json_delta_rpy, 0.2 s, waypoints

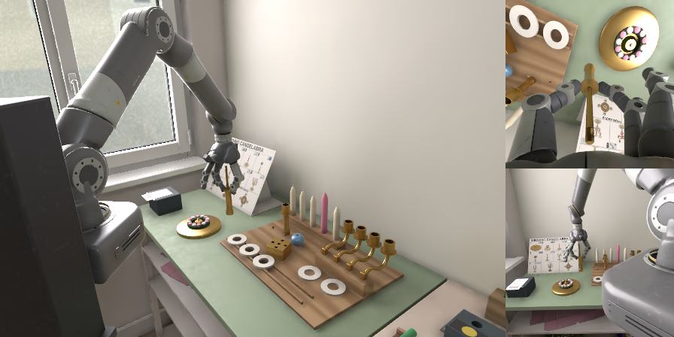R 630 -164 935, 1 0 -100, 47 88 0, 26, tips 0 -26 175, 30 95 176, 0 23 178, -30 94 176. Base. Camera -497 -482 1405, 93 18 -33, 18 -98 -5

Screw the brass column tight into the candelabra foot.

{"arm": {"position": {"x": -1.1, "y": 49.4, "z": 6.9}, "rotation": {"roll": 0.0, "pitch": 0.0, "yaw": 15.0}, "grip": 0.08, "thumb": {"thumb_x": 0.0, "thumb_y": 18.6, "thumb_z": -6.8}, "middle": {"middle_x": 0.0, "middle_y": -28.4, "middle_z": -12.2}, "ring": {"ring_x": 0.0, "ring_y": -0.3, "ring_z": 0.2}}, "base": {"forward": 0.1, "left": 0.0, "turn_left": 0.0}}
